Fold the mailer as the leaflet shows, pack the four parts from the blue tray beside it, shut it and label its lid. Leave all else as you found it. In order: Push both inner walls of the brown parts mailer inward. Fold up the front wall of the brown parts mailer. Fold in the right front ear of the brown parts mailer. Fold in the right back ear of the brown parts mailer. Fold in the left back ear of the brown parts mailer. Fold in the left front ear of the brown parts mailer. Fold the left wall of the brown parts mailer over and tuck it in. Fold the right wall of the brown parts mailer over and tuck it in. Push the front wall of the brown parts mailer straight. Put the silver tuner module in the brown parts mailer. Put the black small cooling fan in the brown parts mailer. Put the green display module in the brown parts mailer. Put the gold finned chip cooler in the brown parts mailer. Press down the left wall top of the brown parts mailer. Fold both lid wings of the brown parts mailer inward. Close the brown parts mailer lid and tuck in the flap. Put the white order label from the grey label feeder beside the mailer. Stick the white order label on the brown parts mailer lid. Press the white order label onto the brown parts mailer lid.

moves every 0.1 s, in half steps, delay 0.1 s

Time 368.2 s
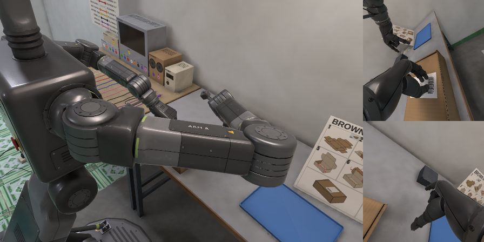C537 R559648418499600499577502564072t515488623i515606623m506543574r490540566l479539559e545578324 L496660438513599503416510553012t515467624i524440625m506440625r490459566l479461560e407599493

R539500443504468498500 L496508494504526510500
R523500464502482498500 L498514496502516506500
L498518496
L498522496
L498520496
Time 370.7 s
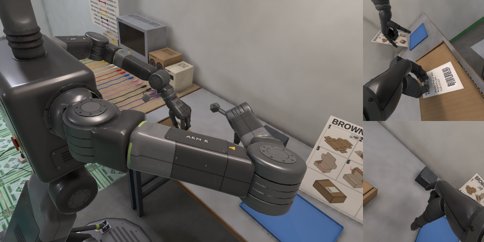C537 R564648411500600500567500574072t515488623i515606623m506543574r490540566l479539559e543577315 L508663449509600503423505563011t515466624i524440625m506440625r490459566l479461560e417594491

L498512496502500500500
L498506496
L500492496
L500476496t500501501
L500462496
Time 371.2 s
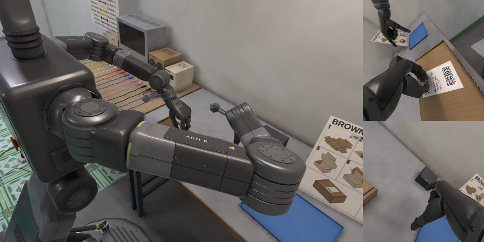C537 R565648411500600500567500574072t515488623i515606623m506543574r490540566l479539559e543577315 L508662449509600504423505563011t515466624i524440625m506440625r490459566l479461560e417594491

L498462494
L496476494
L498490496
hold
hold
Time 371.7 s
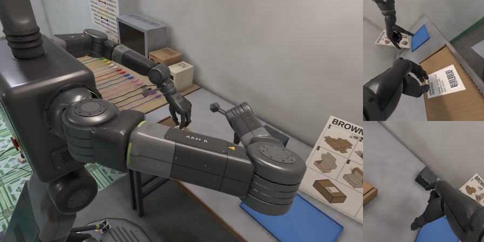C537 R564648411501600500567499574072t515488623i515606623m506543574r490540566l479539559e543577315 L508656449509599504423505563012t515467625i524440625m506440625r490459566l479461560e417591492

hold
hold
hold
R500502498 L498500494
hold
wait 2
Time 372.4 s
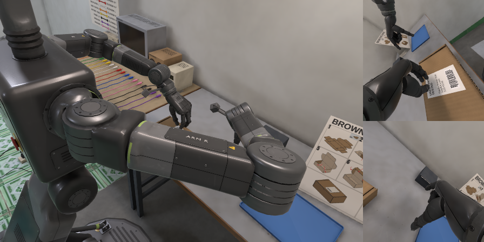C537 R565648411500600500567500574072t515488623i515606623m506543574r490540566l479539559e543577315 L508656449509599504423505563012t515467625i524440625m506440625r490459566l479461560e417591492

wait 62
L486474506500490502500t500501499i500499500m500499500e484480510
L472450519498480502500t500507499i500493500m500493500e464464521
L457442529498474502500t500512500i500488500m500488500
L443452535498470504500t500516500i500484500m500484500
L435464541496468504500t500518500i500482500m500483500
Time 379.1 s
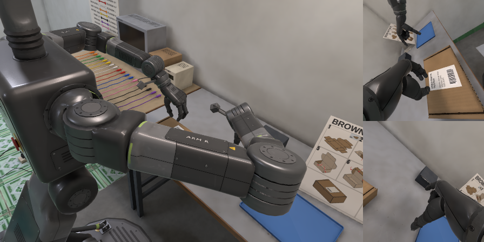C537 R564648411500600500567500574072t515488623i515606623m506543574r490540566l479539559e543578315 L502648454508600504414505551029t515475624i524431625m506431625r490459566l479461560e410585495

L429476545496470504500t500518500i500482500m500482500
L425484548496470506500t500518500i500482500m500482500
L425482548498470506500t500518500i500484500m500482500
L427482546498468506500t500518499i499486500m500483500e414480504
L425482548498468504500m500488500
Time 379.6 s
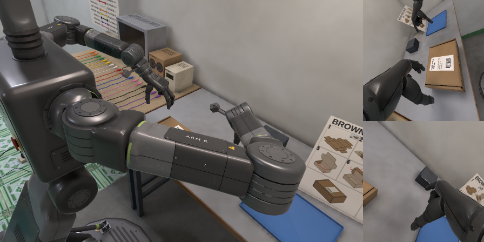C537 R564648411500600500567500574072t515488623i515606623m506543574r490540566l479539559e543578315 L483641466503600502403503526086t515504625i524403626m506402625r490459566l479461560e389582499

L425482546496470504500i500494499
L429484543496472504500
L457490527498482504500
L484496508
L502498496
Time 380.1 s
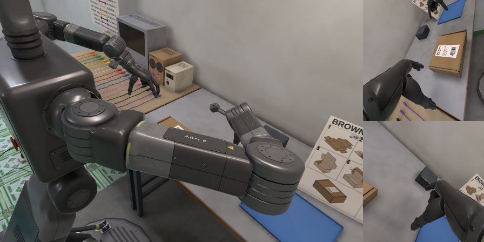C537 R564648411501600500567499574072t515488623i515606623m506543574r490540566l479539559e543578315 L467638477500600500400500503096t515512623i524394624m506394625r490459566l479461560e368578497

hold
hold
hold
hold
hold
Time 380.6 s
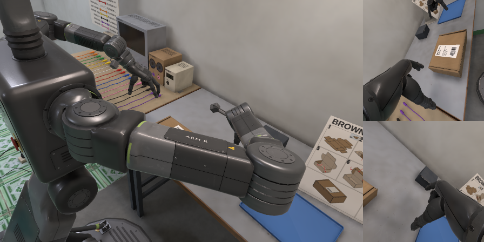C537 R564648411500600500567500574072t515488623i515606623m506543574r490540566l479539559e543578315 L467638476500600500400500504096t515512623i524394624m506394625r490459566l479461560e368578497

hold
R500500496
hold
hold
hold
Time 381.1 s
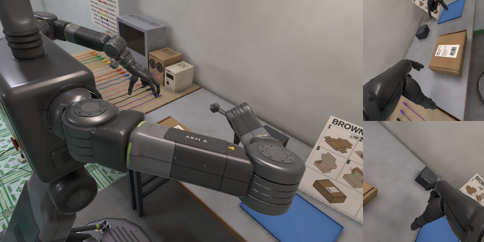C537 R564648411500600500567500574072t515488623i515606623m506543574r490540566l479539559e543578315 L467638476500600500400500504096t515512623i524394624m506394625r490459566l479461560e368578497

hold
hold
hold
hold
hold
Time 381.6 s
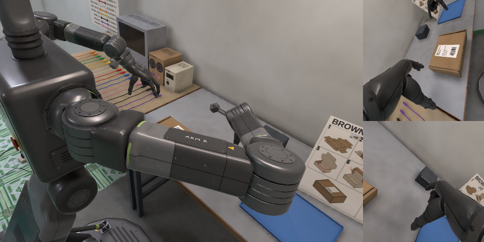C537 R564648411501600500567500574072t515488623i515606623m506543574r490540566l479539559e543578315 L467638476500600500400500504096t515512623i524394624m506394625r490459566l479461560e368578497

done
